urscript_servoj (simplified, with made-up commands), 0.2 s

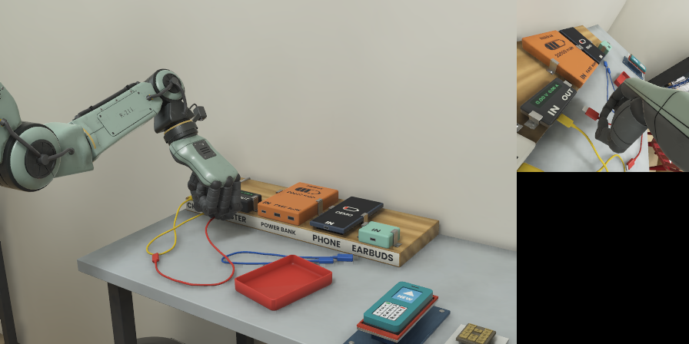R joints -28 26 75 -33 -104 89, 622 165 43, -5 6 -100, 35 -93 -8, 0, tips 22 46 129, 25 62 131, 8 54 76, -13 52 67. Torso joints 688. Base. Camera 80 -916 543, 48 81 -32, 85 -52 -3
servoj([-0.4830, 0.4568, 1.3041, -0.5795, -1.8161, 1.5557])
rq_move(255)
set_thumb([0.022, 0.046, 0.129])
set_index([0.025, 0.062, 0.131])
set_middle([0.008, 0.054, 0.076])
set_ring([-0.013, 0.052, 0.067])
set_torso([0.688])
set_base([0.000, 0.000, 0.0000])

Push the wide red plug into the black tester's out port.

servoj([-0.4800, 0.4934, 1.2398, -0.5732, -1.7955, 1.5753])
set_thumb([0.025, 0.065, 0.118])
set_index([0.029, 0.045, 0.118])
set_middle([0.009, 0.053, 0.077])
